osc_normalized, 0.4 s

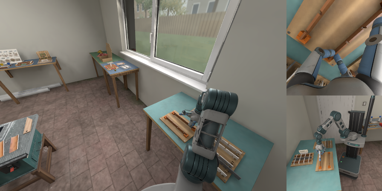R 514 -302 42, 4 1 -100, 45 -89 1, 0, tips 0 -10 157, 126 0 136, 0 9 157, -126 0 136. Base. Camera 27 153 712, 81 -9 -57, -11 -99 0

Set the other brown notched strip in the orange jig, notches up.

[0.000, 0.000, 0.000, 0.000, 0.000, 0.000, 0.90, 0.000, -0.033, 0.004, -0.007, 0.000, 0.007, 0.000, 0.035, 0.005, 0.003, 0.000, 0.009, 0.000, 0.000, 0.000]
